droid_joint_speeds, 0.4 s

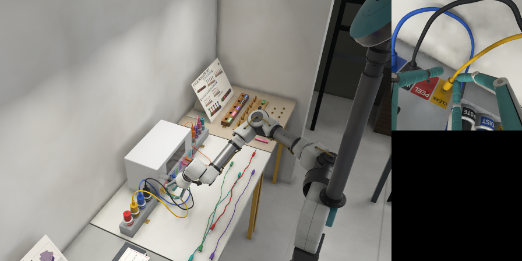R joints 93 29 -121 99 51 -54 -2, 713 -88 920, 50 1 -86, -3 100 -1, 19, tips 0 -33 199, 6 3 199, -6 4 200. Torso joints 430. Base. Camera -9 978 2341, 37 -69 -62, -88 -47 0

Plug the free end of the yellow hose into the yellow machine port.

[0.00, 0.00, 0.00, 0.00, 0.00, 0.00, 0.00, 0.93, 0.000, 0.031, 0.000, 0.000, 0.000, 0.000, 0.000, 0.000, 0.000, 0.000, 0.000, 0.000, 0.000]
